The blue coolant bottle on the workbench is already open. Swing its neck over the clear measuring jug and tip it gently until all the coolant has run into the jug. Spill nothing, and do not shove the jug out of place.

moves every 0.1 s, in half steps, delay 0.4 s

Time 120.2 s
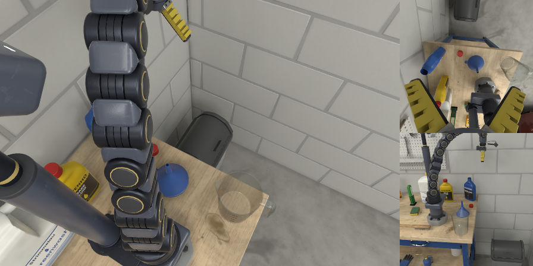C560 R483597375501600499588499452088e482544327

hold
R498508502500502502500
R493518503497502506500
R485536506494506511500
R478556511492510515500
R472574514487512520500
R466588513484514526500
R462592512481516527500
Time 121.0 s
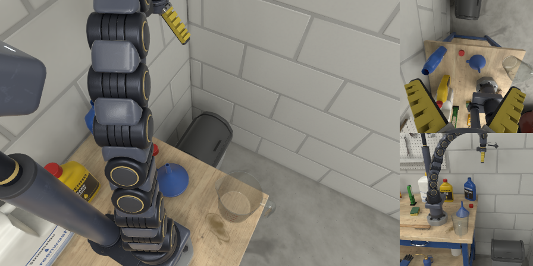C560 R482600375498600498587501451088e482545328

R462588512479518529500
R464584510480516527500
R466582509480516527500
R467578507478516527500
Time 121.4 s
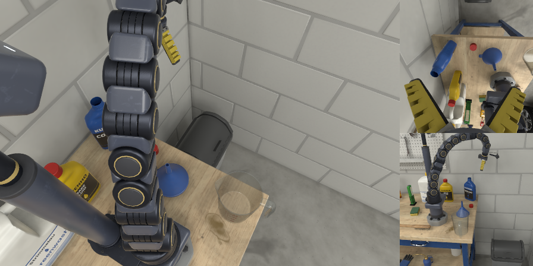C560 R474619378478597487580510440088e486555339

R467574503478516527500
R469568501476514527500
R469564501476512525500
R470560499474512524500
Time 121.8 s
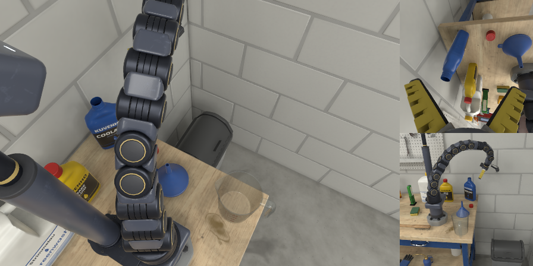C560 R466637380456587476569515429088e491569351

R470556497474512524500
R472554496474512524500
R475548494474512522500
R475540492475510520500
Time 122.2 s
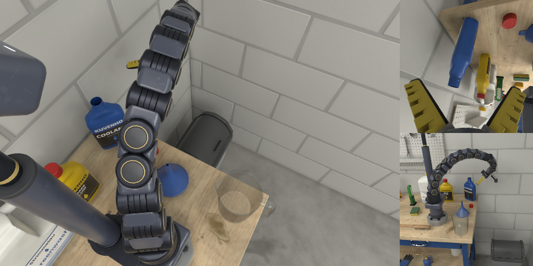C560 R459652380438571466558512420088e494586360

R479532493477506519500
R485524494481504515500
R490514496488504510500
R494508497
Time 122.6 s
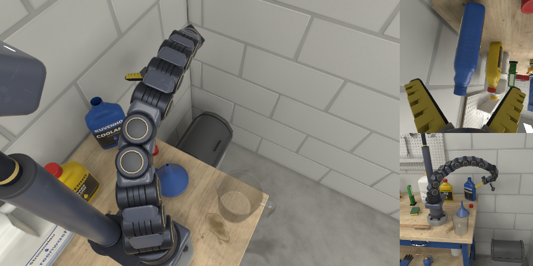C560 R454662379424551459550505413088e495602365

hold
R500500500500500500500
hold
hold
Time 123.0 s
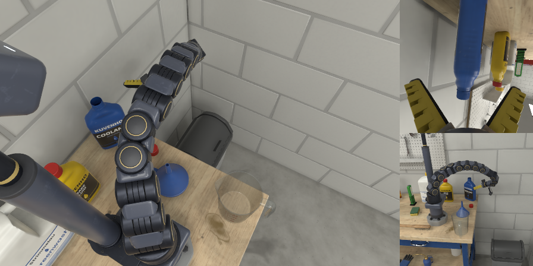C560 R451666378420541457547500412088e495609367

R496502499
R493508495
R483516489
R474524486
R466530483500502500500
R463534480
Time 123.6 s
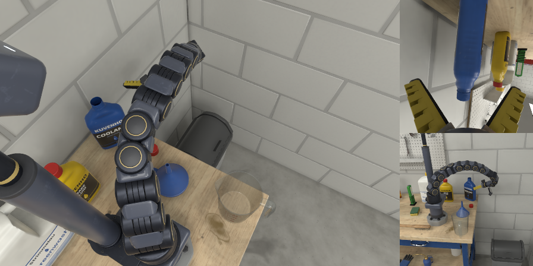C560 R450667377420541457547500412088e495610367

R463532478
R465528480
R470522485
R476514486
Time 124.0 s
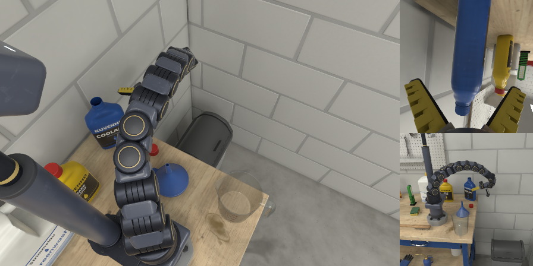C560 R443673373419541458546500411088e491613367

R483508491
R490506496
hold
hold
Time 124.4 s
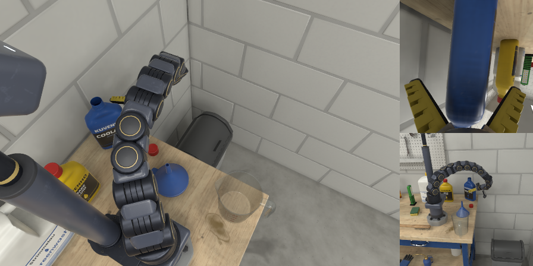C560 R437678370419541458546500411088e486616367

R500500500500500500460
R500500500500500500460
R500500500500500500460
R500500500500500500460
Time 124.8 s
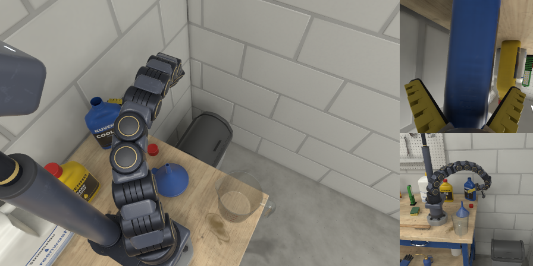C560 R436679369419541458546500411088e485616367

R500500500500500500490
R500500500500500500490
R500500500500500500490
hold
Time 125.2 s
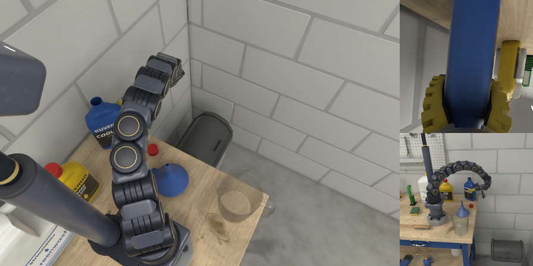C560 R436679369419541458546500411053e485616367

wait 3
R502488500
R504474503
R513454506
R529440509500502502500
R551438510500508502500
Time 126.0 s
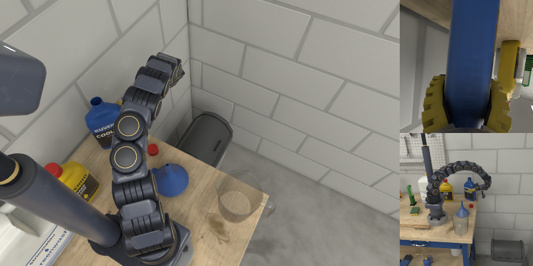C560 R436679369419541458546500411053e485616367

R571438509500516502500
R587446504500522502500
R594458497500526500500
R596466495500528500500
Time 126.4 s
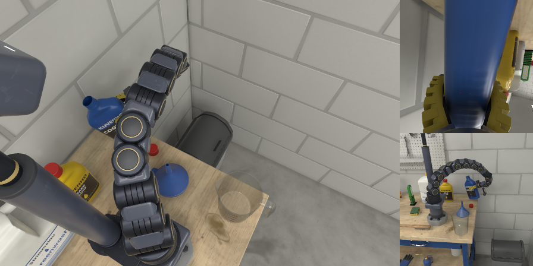C560 R442668371418541460544500410053e492607365

R597474491502528500500
R600478485504528503500
R598480483506528503500
R598486481508526501500
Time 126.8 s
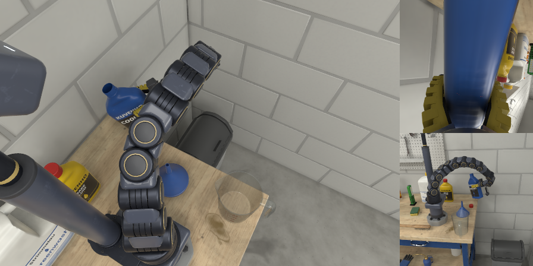C560 R459659371413541474529500404052e507600357

R599488477512524500500
R599490473514524500500
R598494471514524500500e560508412
R596496471514524500500
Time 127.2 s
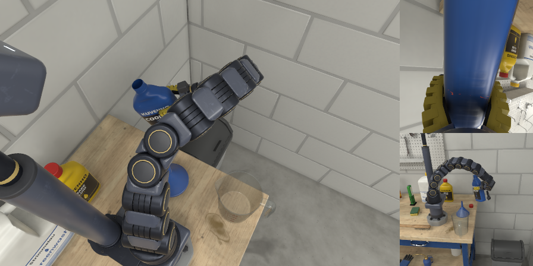C560 R483654367409541497505504400052e531596338

R594498468514524498500
R595500464515522496500e543502430
R595500462517522497500e541504434
R593502460517522497500e540504438
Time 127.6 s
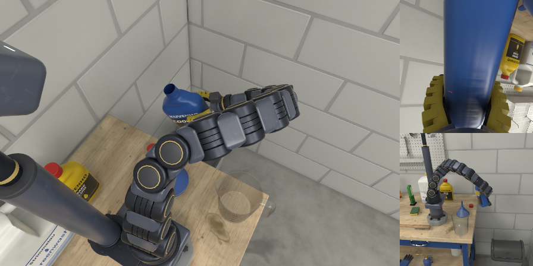C560 R505653361410540518487515402052e545597319

R591504460517520495500e534508439
R590506458517520493500e532512440
R588508453519520493500e529514442
R587510449519520493500e529516444
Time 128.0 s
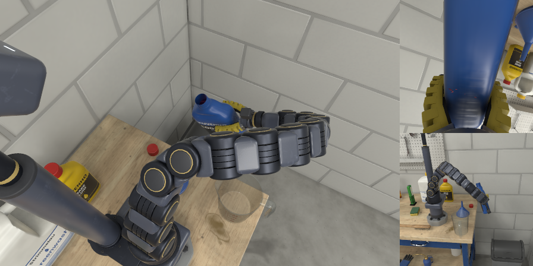C560 R523654354415539535473525407052e552598308

R583514448518520491500e527520446
R580518444518520489500e525522445
R576520439518520489500e523526445
R567526434518518489500e521530443
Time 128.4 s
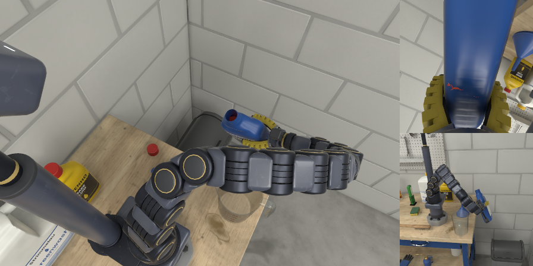C560 R545656342425537555459540418052e560601291

R555532432518518489500e517534442
R539532435516516488500e509532443
R519530442512512490500e506526448
R505522458509506493500e504518462
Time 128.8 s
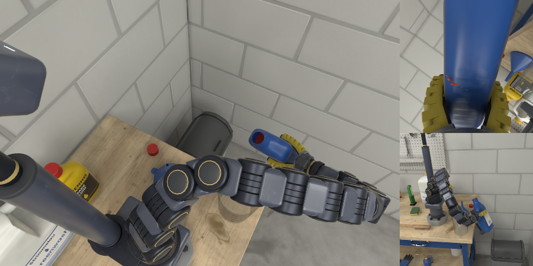C560 R561661329437534570452554431053e565607279

R500514474505504495500
R498506488503502496500
hold
hold
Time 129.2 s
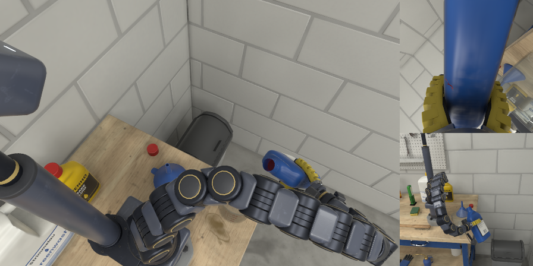C560 R566668317446531578450563440053e567613269

hold
R499498504507498495500
R499496506511496492500
R498492510518494487500
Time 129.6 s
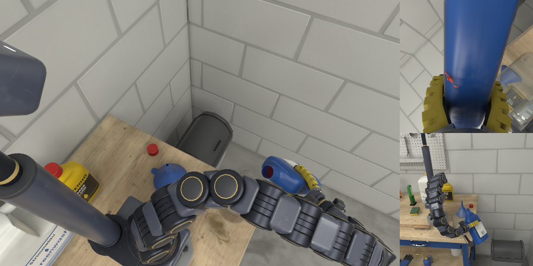C560 R566669315448532579450564441053e567614267

R496490514523494483500
R496490515525492482500
R496488514525492480500
R494488511526494478500e506500499
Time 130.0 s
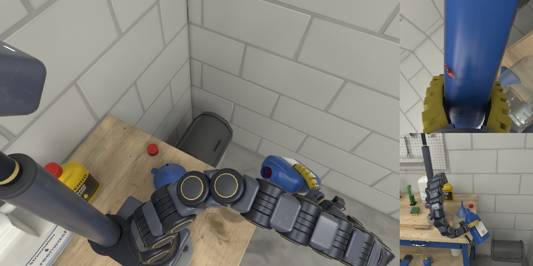C560 R566669317447529580455570445053e567615268

R492486513527494480500e508500499
R494486511527494482500
R494484509527496482500
R495486507523496483500
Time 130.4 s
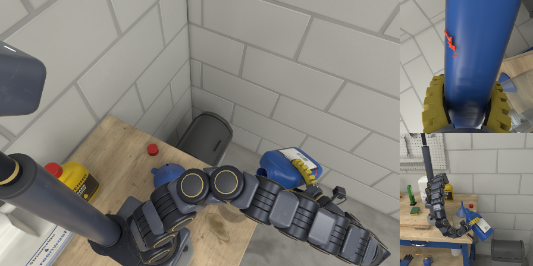C560 R564667320446521582469585457053e567616269

R497486506521496485500
R497488506518498489500e506502499
R497490504515498492500e509500495
R498492500511498494500
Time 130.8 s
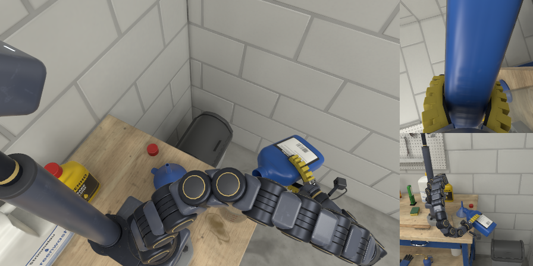C560 R563664322445513583482595473053e567617270

R498492500511500494500
R500492502511500494500
R500492502511500494500
R500494500509500493500
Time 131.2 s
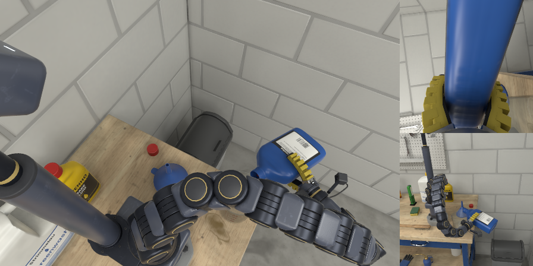C560 R563663323445508583488598482053e568618270

R498494500509500493500
R498494500509500493500e507500497
R500494502509500495500e509500497
R500494500509500495500
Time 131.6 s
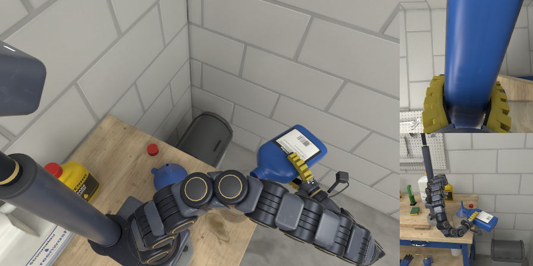C560 R563662323445505583493599489053e568618269

R500494498509500495500
R500496498507500497500
R500496500505500497500
R498496500505500497500
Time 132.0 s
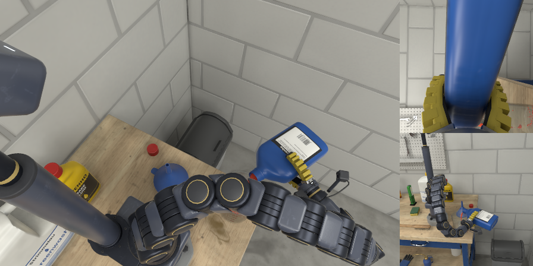C560 R562661323445503583496600494053e569618269

R498496500507498497500
hold
R500496500505500497500
hold
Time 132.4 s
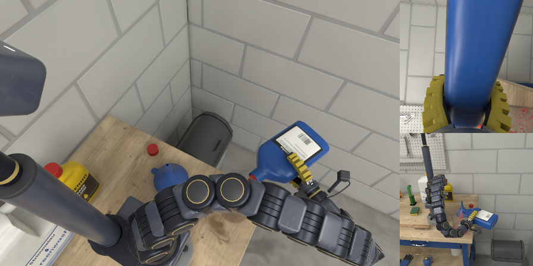C560 R562660323445501584498600498053e569619269

R500496500505500497500
R500496500
R498496500502500498500
R498496500502500498500
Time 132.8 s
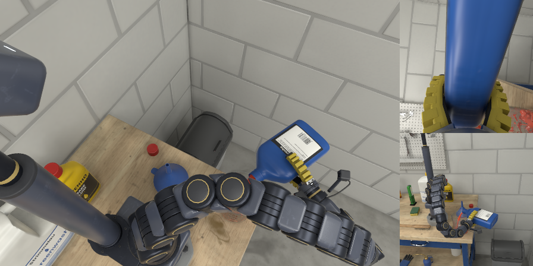C560 R562660323445500583500600500053e569619269

hold
R500496500503500496500
hold
hold
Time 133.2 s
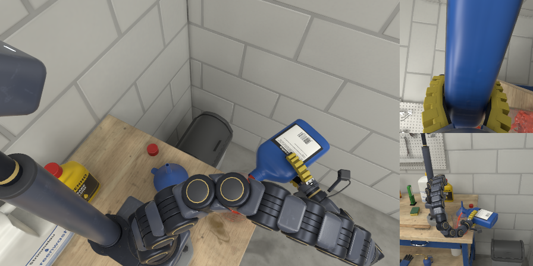C560 R562660323445500583501600501053e569619269

hold
R500498500502500500500
hold
hold
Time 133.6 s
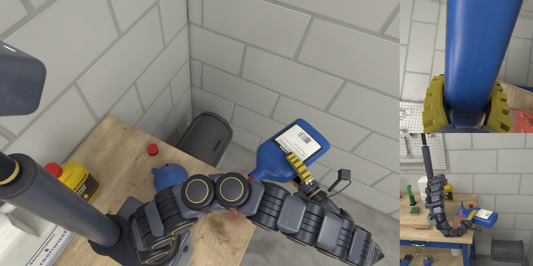C560 R562659323445500583503600502053e568618269

R500498500502500498500
R500496500
R500496500502500498500
R500496500502500498500
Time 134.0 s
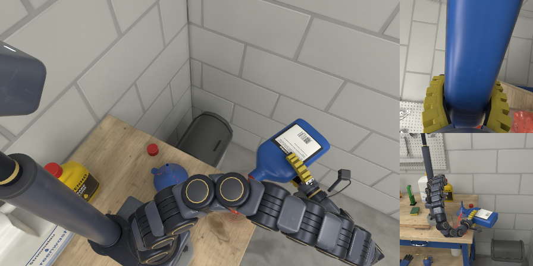C560 R562659323445500583503600502053e568618269

R500498500502500498500
R500498500502500498500
R500496498503500496500
hold
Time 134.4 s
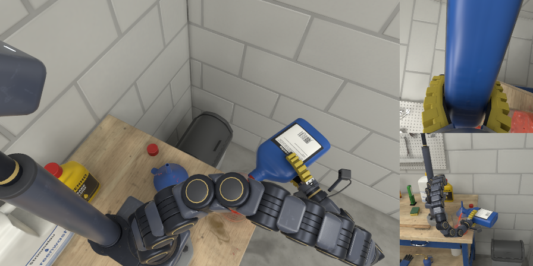C560 R562659323445500583504600503053e568618269

R498496500502500498500
R498498500502500498500
R500498500502500498500
R500498500502500498500
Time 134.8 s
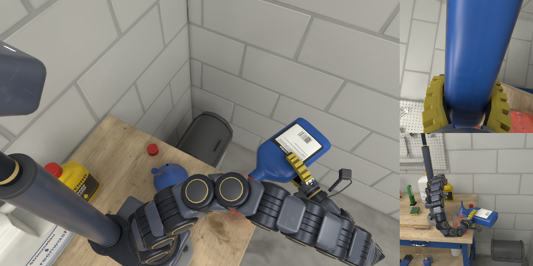C560 R562659323445500583505600504053e568618268

R500496500502500498500
R500496500502500498500
hold
R498498500502500498500
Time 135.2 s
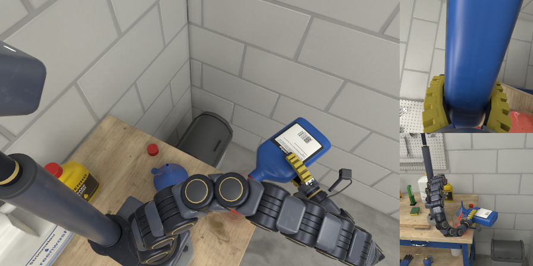C560 R562659323445500583506600505053e568618268

hold
R500496500502500498500
hold
R500498498501500496500
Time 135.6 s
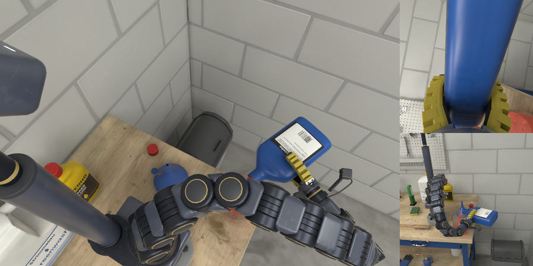C560 R561658323445499583508600506053e568618268

R500498498
R500498500502500498500
R498498500
R498498500502500498500
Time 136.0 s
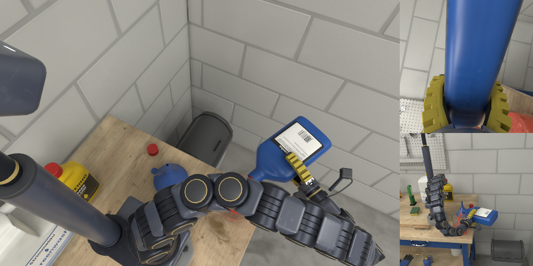C560 R561658323445500583509599506053e568617268

R500496500
hold
R500498500502500498500
hold
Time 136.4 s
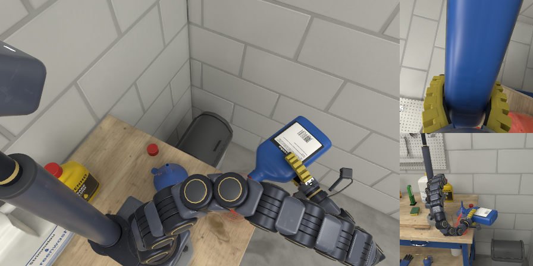C560 R561658322445500583511599507053e568617268

R500498498502500498500
hold
R498498500500500498500
R498496500500500498500
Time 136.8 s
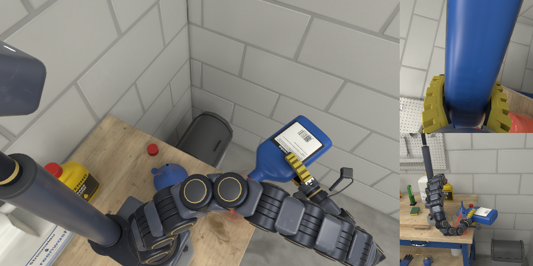C560 R561657323445500583512599508053e568617268

R500496500502500498500
R500498500502500498500
R498498500502500498500
hold
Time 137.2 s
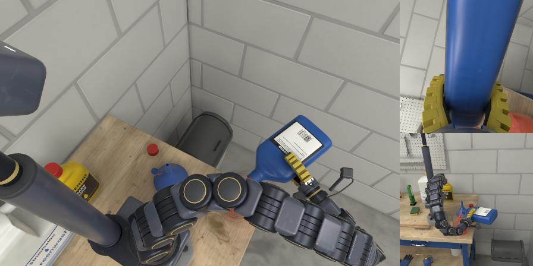C560 R561657322445500583513599509053e567616267

R500498500502500498500
R500498500
R498498500500500498500
R498498498500500498500
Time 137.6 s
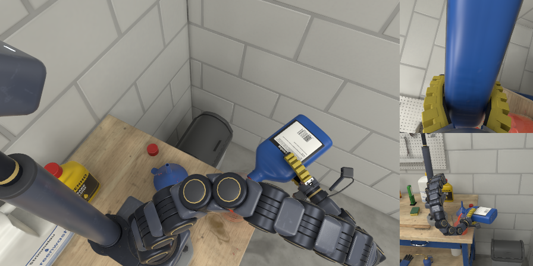C560 R561657322445500583514598510053e567616267

hold
hold
hold
hold
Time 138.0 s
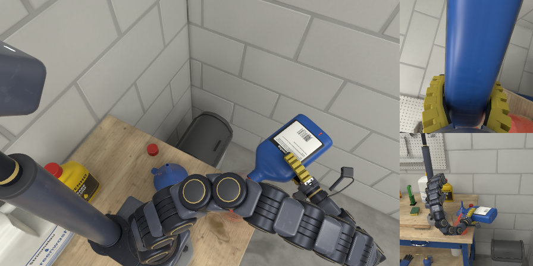C560 R561656322445500583516598511053e567616267

hold
hold
hold
R500498500502500498500
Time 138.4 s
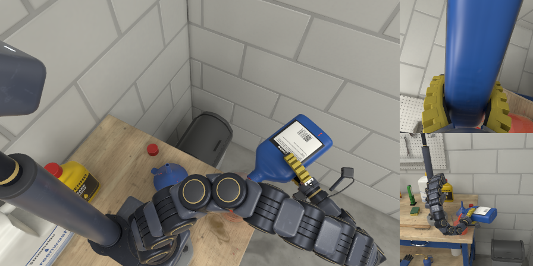C560 R561656322445500583516598511053e567616267

hold
R498498500502500498500
R498498500503500496500
R498496500
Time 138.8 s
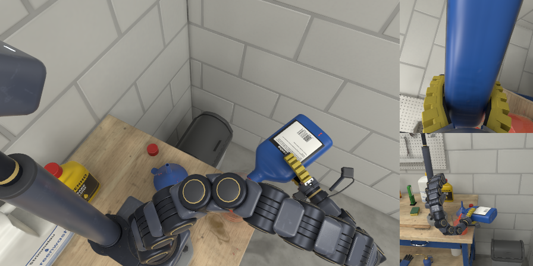C560 R561656322445500583517598511053e567616267

R498496500500500498500
R500496498502500498500
R500496498503500496500
R498498500503500496500
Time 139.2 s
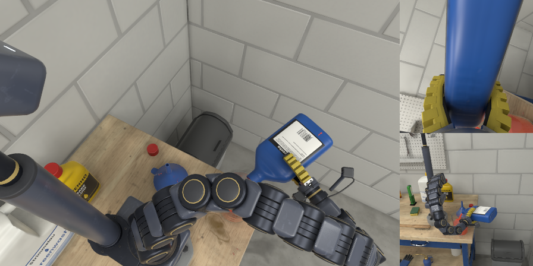C560 R560656322445500583519597513053e567615266

R498496500503500496500
R498496500503500496500
R498496498503500496500
R496496497503500496500
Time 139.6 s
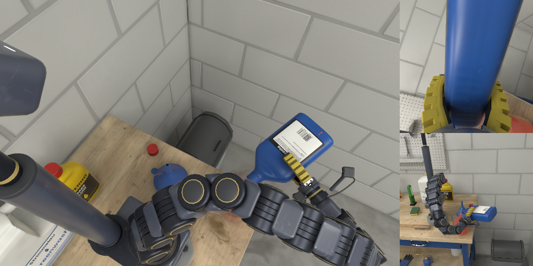C560 R560655322445500583521597514052e566615266

R496496497503500496500
R496496497503500496500
R498496498503500496500
R498496500503500494500
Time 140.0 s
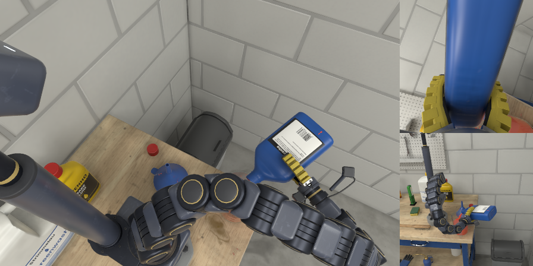C560 R560654321445500583524596516052e566614265

R496494499503500494500
R496494497505500495500
R497494495505500495500
R494494497503500494500
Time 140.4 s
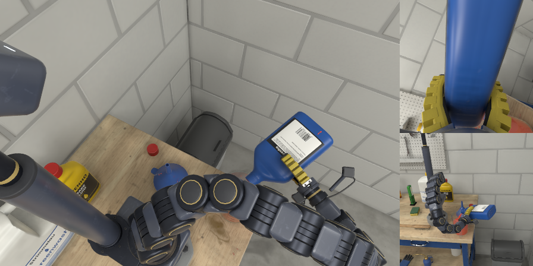C560 R559654321445500583526595518052e565614265

R494494497503500494500
R495494495505500493500
R495494495507500491500
R495492495507500491500
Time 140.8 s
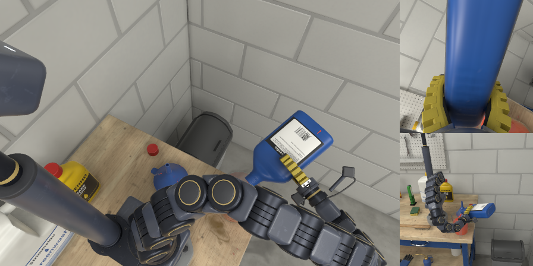C560 R558652320445500583531593520052e564612263

R492490497506500491500
R493490495506500489500
R493492495508500489500
R493492495508500489500
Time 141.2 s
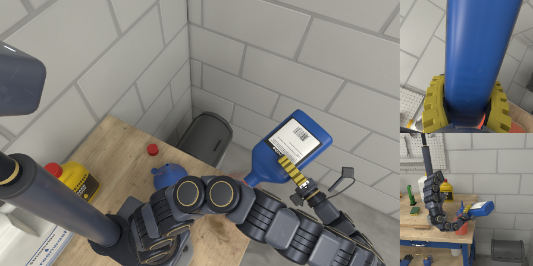C560 R557651319445500583537590525052e563611261

R493492495506500491500
R495494495505500493500
R496496497
R496498499500500498500
